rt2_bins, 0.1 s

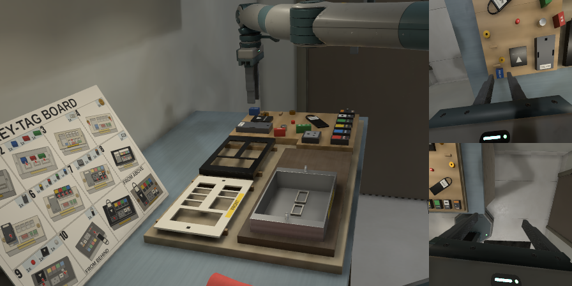R 477 -332 216, 0 0 -100, 0 -100 0, 128. L 752 -64 96, 0 0 -100, -12 99 0, 38. Base. Camera 210 1177 469, 46 -81 -36, -88 -46 -7

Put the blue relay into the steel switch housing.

0 128 128 128 128 128 128 0 128 128 121 128 128 128 179 128 128 128
